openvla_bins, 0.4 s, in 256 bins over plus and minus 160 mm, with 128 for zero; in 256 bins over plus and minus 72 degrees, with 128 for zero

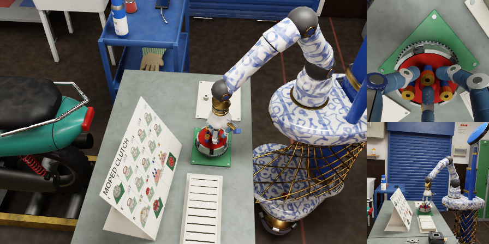R 135 55 1403, 2 64 77, -98 15 -10, 26, tips 0 -21 147, 18 11 146, -18 11 147. Base. Camera 1212, -1 -65 -76

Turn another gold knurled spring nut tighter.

128 129 129 128 129 129 29 128 132 129 125 127 128 132 125 128 128 128 128
